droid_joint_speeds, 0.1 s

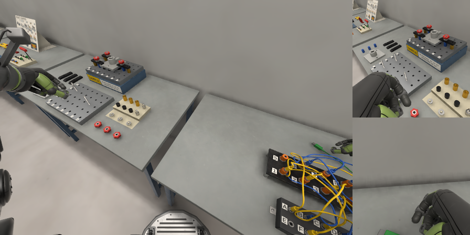R joints 12 50 35 50 51 -52 12, 420 -738 53, 41 25 -88, 51 -86 0, 14, tips 17 27 107, 17 67 108, 6 43 74, -10 41 66, -21 39 60. L joints 38 50 6 122 48 -110 67, 464 363 339, 30 -35 -89, -76 -65 0, 11, tips 17 -29 106, 17 -66 107, 7 -44 74, -10 -40 66, -21 -39 59. Torso joints 451. Base. Head 0 48. Camera 100 -1 618, 67 0 -74, 0 -100 0

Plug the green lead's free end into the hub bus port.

[0.23, -0.13, -0.18, -0.29, -0.05, 0.25, -0.13, 0.86, 0.000, 0.000, 0.000, 0.000, 0.000, 0.000, 0.000, 0.000, 0.000, 0.000, 0.000, 0.000, 0.000, 0.000, 0.000, 0.00, 0.00, 0.00, 0.00, 0.00, 0.00, 0.00, 0.88, 0.000, 0.000, 0.000, 0.000, 0.000, 0.000, 0.000, 0.000, 0.000, 0.000, 0.000, 0.000, 0.000, 0.000, 0.000, 0.000, 0.000, 0.000, 0.00, 0.00, 0.00]
